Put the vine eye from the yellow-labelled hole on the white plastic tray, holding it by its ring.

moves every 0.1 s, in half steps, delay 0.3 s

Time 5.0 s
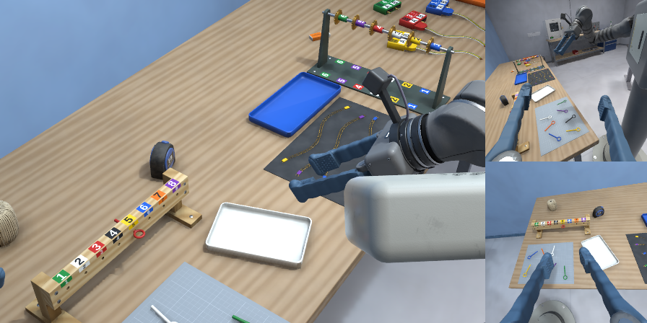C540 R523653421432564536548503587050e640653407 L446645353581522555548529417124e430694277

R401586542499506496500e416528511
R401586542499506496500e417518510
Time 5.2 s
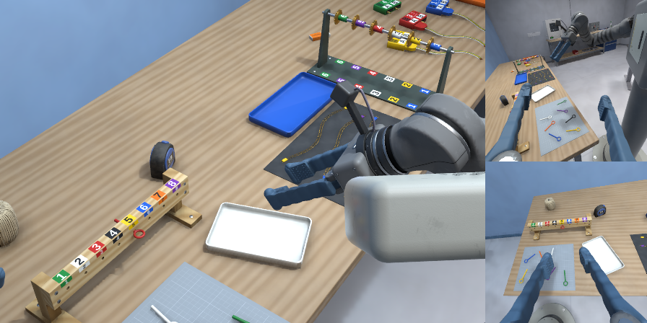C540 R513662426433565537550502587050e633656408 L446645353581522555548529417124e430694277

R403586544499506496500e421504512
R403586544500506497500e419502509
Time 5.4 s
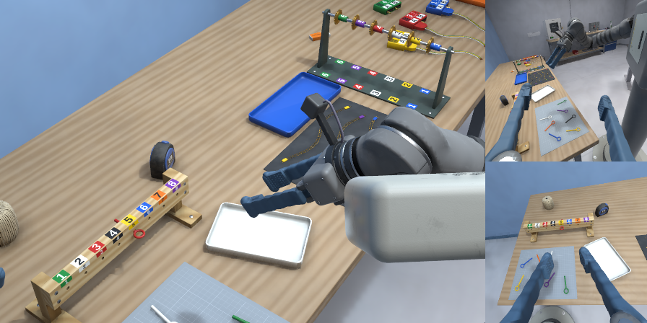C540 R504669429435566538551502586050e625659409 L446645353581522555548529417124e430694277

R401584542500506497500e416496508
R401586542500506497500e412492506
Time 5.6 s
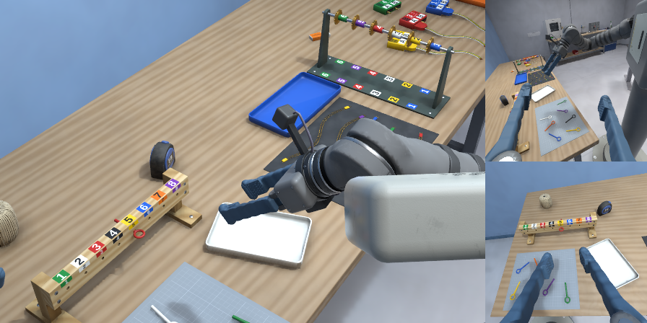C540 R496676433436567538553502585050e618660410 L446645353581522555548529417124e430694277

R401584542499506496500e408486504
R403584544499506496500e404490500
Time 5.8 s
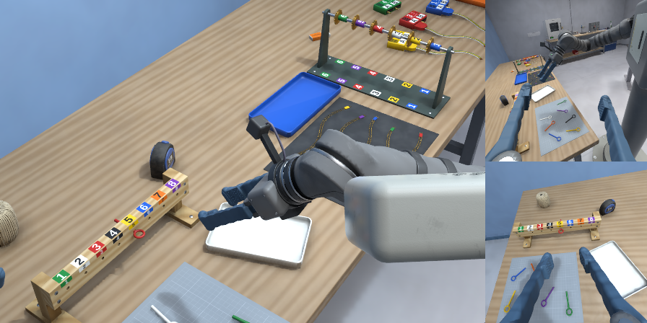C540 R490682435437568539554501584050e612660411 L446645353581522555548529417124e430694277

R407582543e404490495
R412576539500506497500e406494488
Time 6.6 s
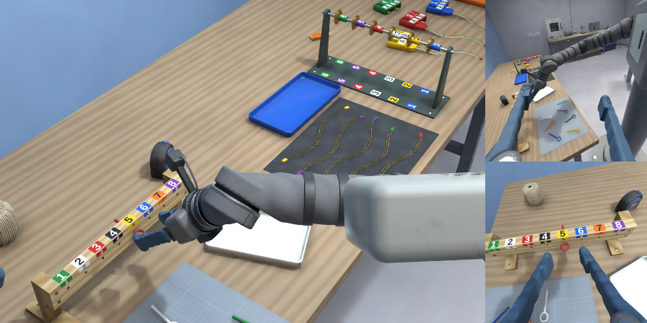C540 R463706447443571541558500581050e584656409 L446645353581522555548529417124e430694277

R498502501
R494508505
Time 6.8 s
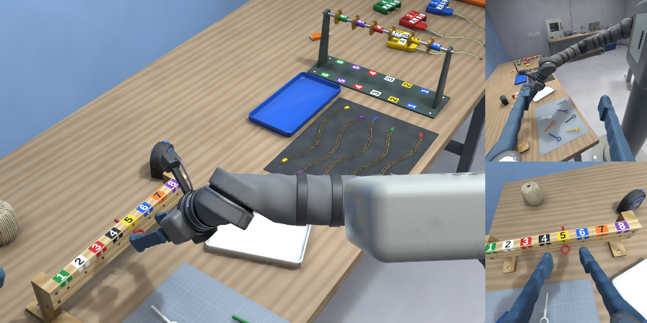C540 R463706447442571541558500581050e583656409 L446645353581522555548529417124e430694277

R487516510
R481526514
R478530517
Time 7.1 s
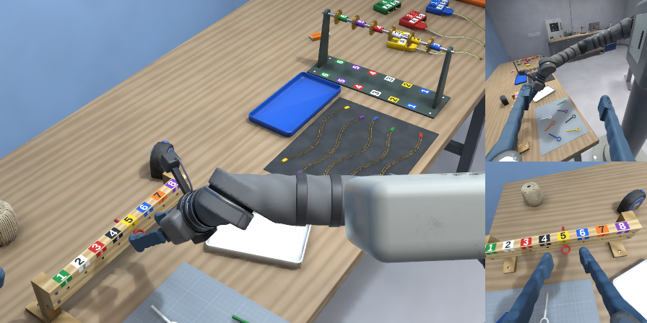C540 R463706447442571541558500581050e583656409 L446645353581522555548529417124e430695277

R478530514503500500500
R482526513
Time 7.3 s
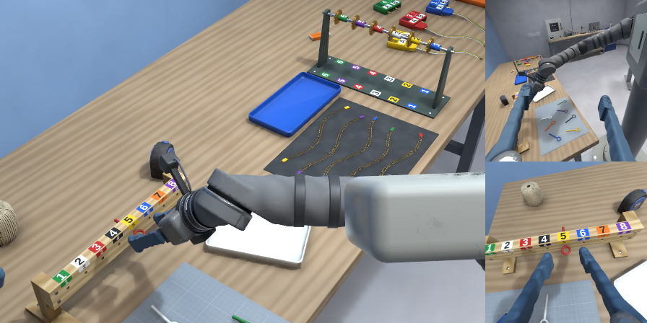C540 R461708448442571541558500581050e581657408 L446645353581522555548529417124e430695277

hold
R494508505500502500500
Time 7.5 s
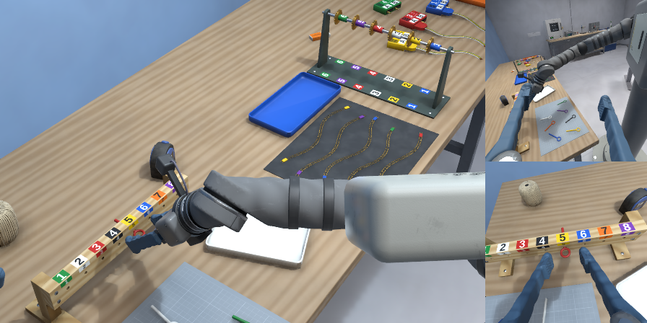C540 R459711450442571541558500581050e578658407 L446645353581522555548529417124e430695277

hold
hold
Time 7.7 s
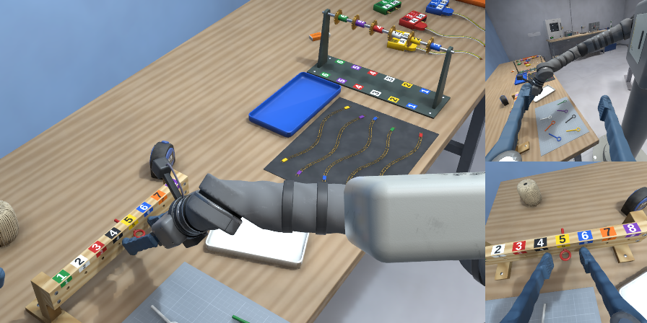C540 R458712450442570542558500581050e577659406 L446645353581522555548529417124e430695277

hold
R498500501500500500460
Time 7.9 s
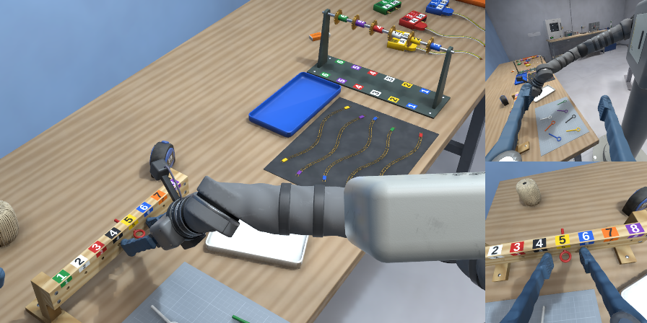C540 R458713450443570542559500581050e577659406 L446645353581522555548529417124e430695277

R498500501500500500460
R498500501500500500460
R500500503500500500460
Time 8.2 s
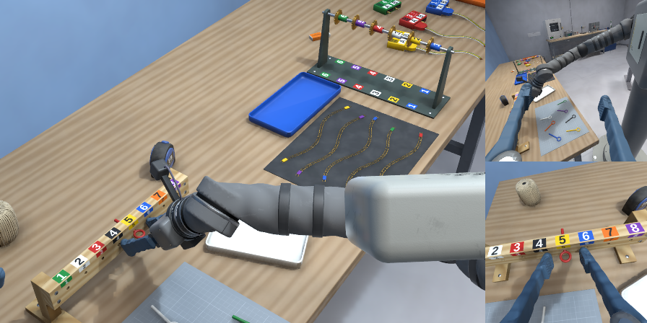C540 R458713450443570542559500581050e577659406 L446645353581522555548529417124e430695277

R500500500500500500479
hold
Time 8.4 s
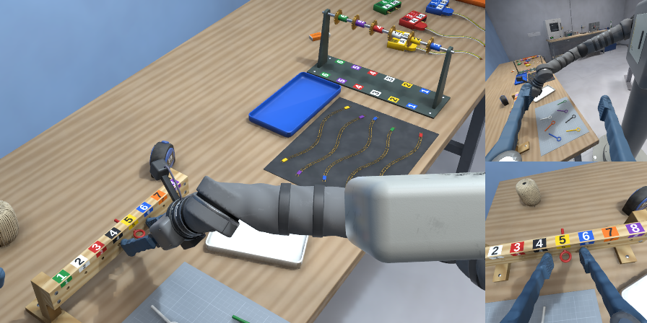C540 R458713450442570542559500581032e576659406 L446645353581521555548529417124e430695277

R502500499
R513500490
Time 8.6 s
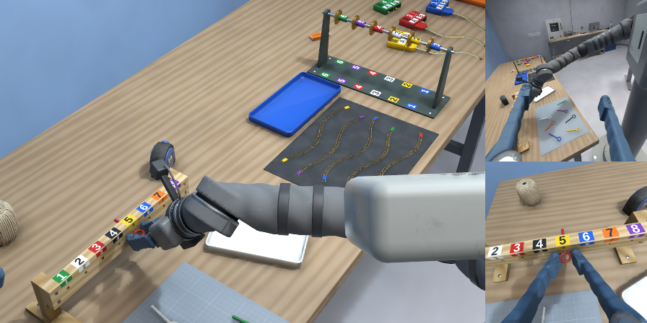C540 R458713451442570542559500581020e576659406 L446645353581521555548529417124e430695277

R524500482
R539500473
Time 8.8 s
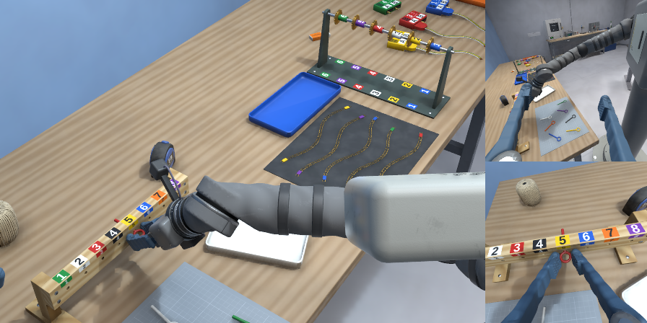C540 R458713450442570542559500581020e576659406 L446645353581521555548529417124e430695277

R547502467
R552502463
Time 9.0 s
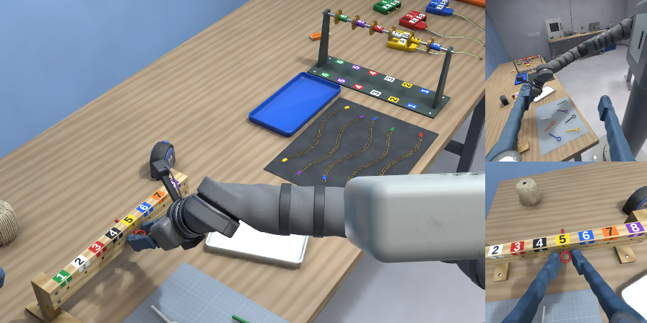C540 R460713449442570542559500581020e578660406 L446645353581521555548529417124e430695277

R558502464
R573502475498500497500
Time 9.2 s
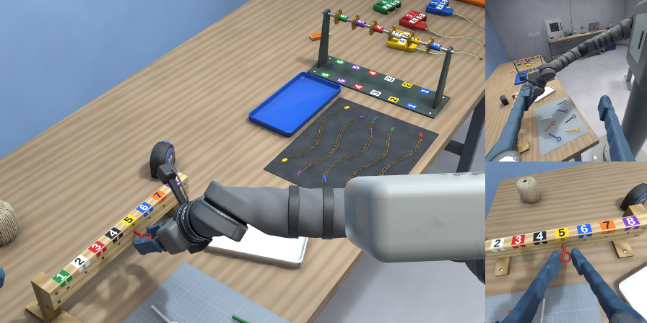C540 R464713446442570542559500581020e583660407 L446645353581521555548529417124e430695277

R591504494496500495500
R604506524495500494500
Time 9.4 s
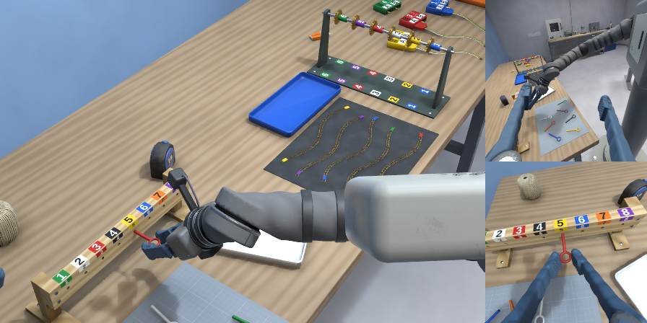C540 R467713444442570542559500581020e588661408 L446645353581521555548529417124e430695277

R607508552494500492500
R610508572493500490500
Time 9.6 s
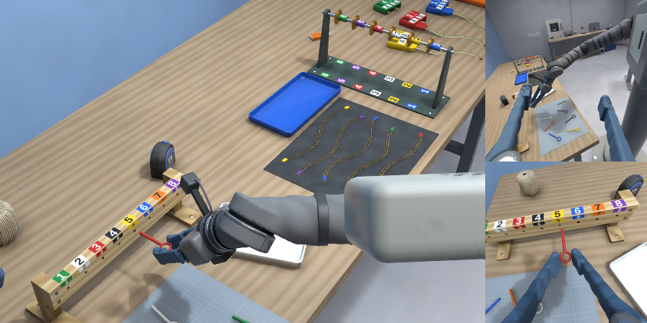C540 R474713442443571542559499581020e595661410 L446645353581521555548529417124e430695277

R608508579492498489500
R609510581492500489500
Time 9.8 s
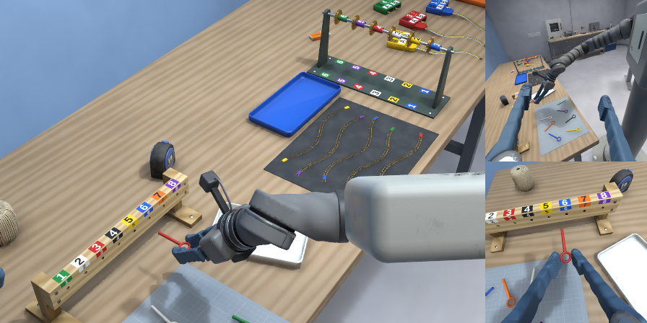C540 R483714446445572541559499581020e602660411 L446645353581521555548529417124e430695277

R605514579493500490500
R600524575493500490500
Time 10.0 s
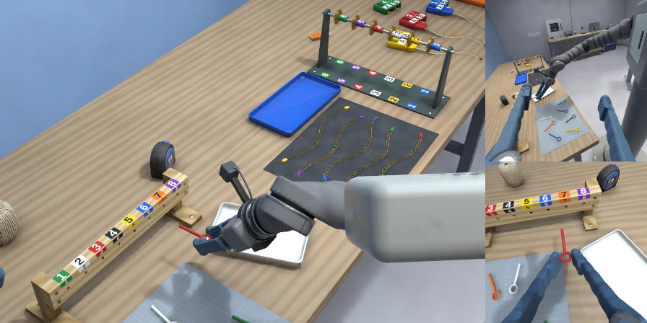C540 R492714452447575539559499581020e609658411 L446645353581521555548529417124e430695277

R589528568494500492500
R570526553495500494500
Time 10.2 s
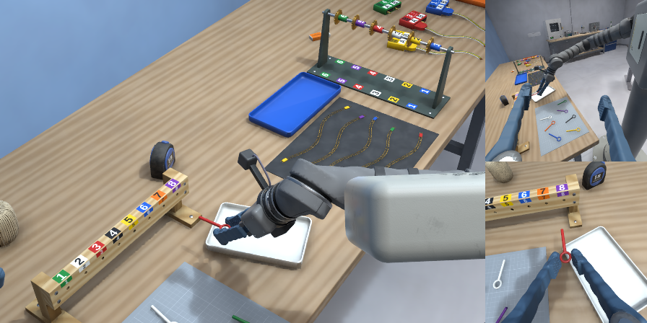C540 R503716460449578537559500581020e614656412 L446645353581521555548529417124e430695277

R551522537496500495500
R528514521
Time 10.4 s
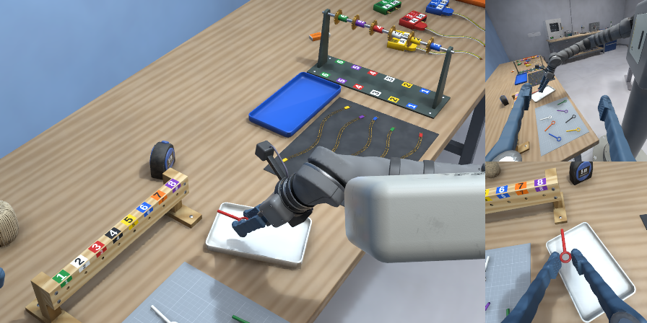C540 R509718465451579536558500581020e618656412 L446645353581521555548529417124e430695277

hold
hold
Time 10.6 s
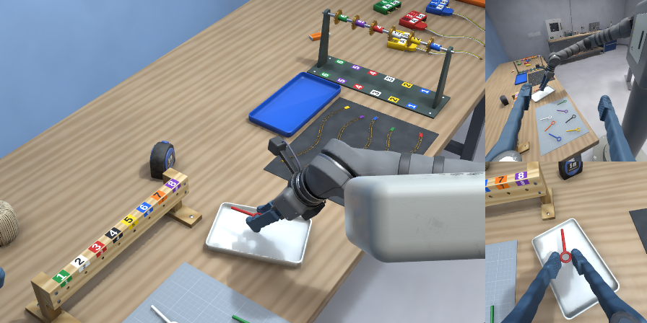C540 R514720469452581535558500581020e620656411 L446645353581521555548529417124e430695277

hold
hold
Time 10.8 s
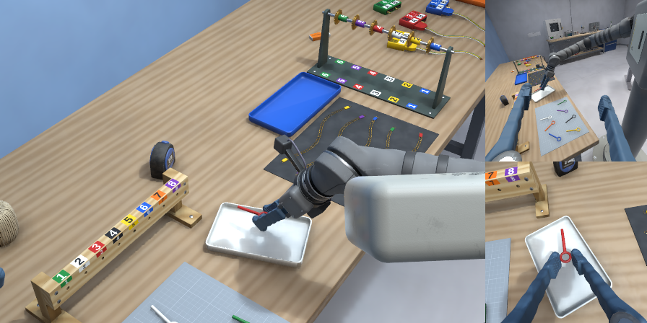C540 R515720470452581534558500581020e621656411 L446645353581521555548529417124e430695277

R500508500499500498500e494494502
R500518500496500495500
R502530499494500492500
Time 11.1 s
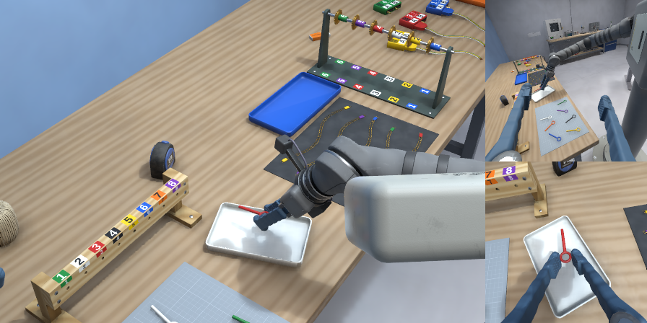C540 R515720470452581534558500581020e621656411 L446645353581521555548529417124e430695277

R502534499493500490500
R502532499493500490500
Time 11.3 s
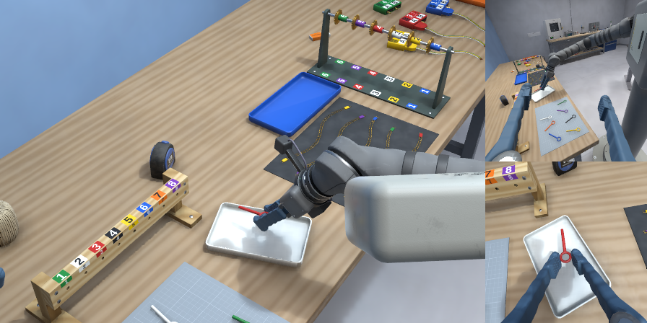C540 R515722470453582534558500581020e620655411 L446645353581521555548529417124e430695277

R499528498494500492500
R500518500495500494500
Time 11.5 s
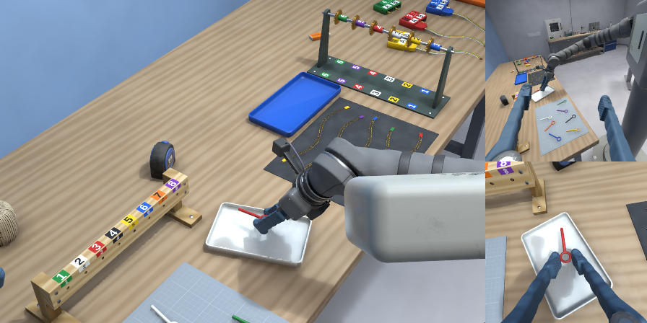C540 R515724470455583532558500581020e618655412 L446645353581522555548529417124e430694277

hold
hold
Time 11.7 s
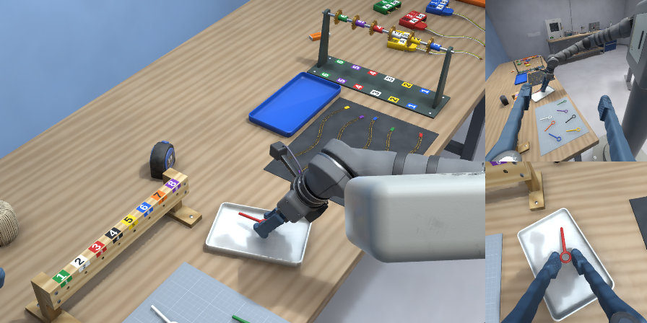C540 R515727469458585530558500581020e616655412 L446645353581522555548529417124e430694277

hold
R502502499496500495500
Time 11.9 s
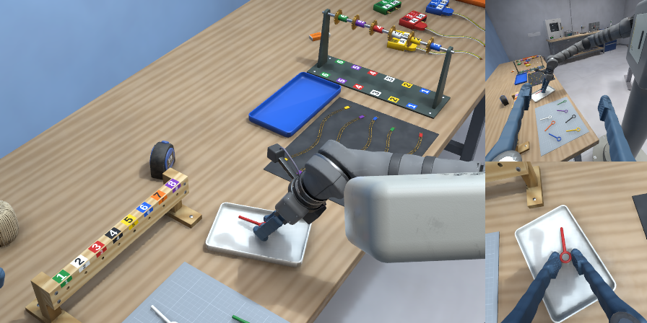C540 R515728470459586530558500581020e615655412 L446645353581522555548529417124e430694277

R502502499494500492500
R502502499492500489500
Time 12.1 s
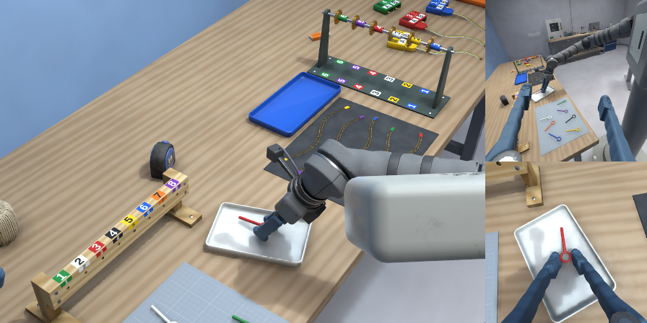C540 R515728470459586529558500581020e615655412 L446645353581522555548529417124e430694277

R502502499493500488500
hold
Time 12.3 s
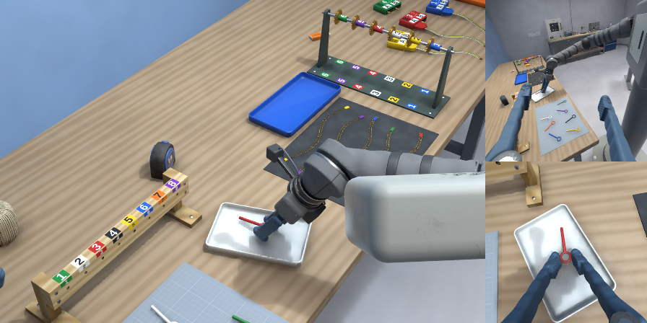C540 R516728469461588528558500581020e614655412 L446645353581522555548529417124e430694277

hold
hold
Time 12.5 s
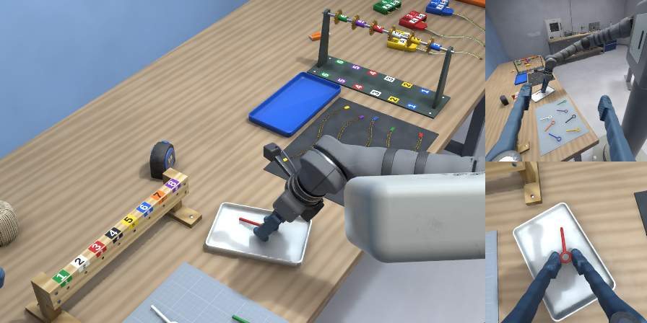C540 R516728469464590526558500581020e611653413 L446645353581522555548529417124e430694277

hold
R500500500500500500520
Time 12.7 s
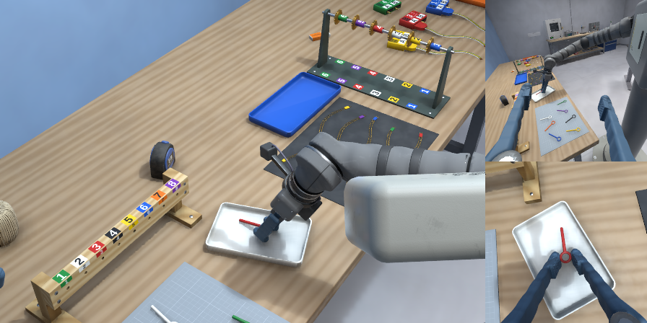C540 R516728469465590526558500581020e610653413 L446645353581522555548529417124e430694277

hold
hold
hold
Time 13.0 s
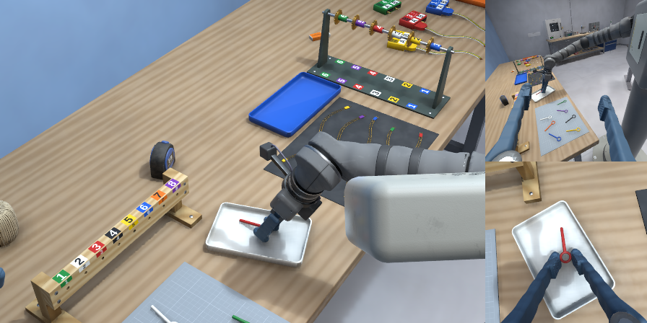C540 R516728469465590526558500581020e610653413 L446645353581522555548529417124e430694277

hold
hold
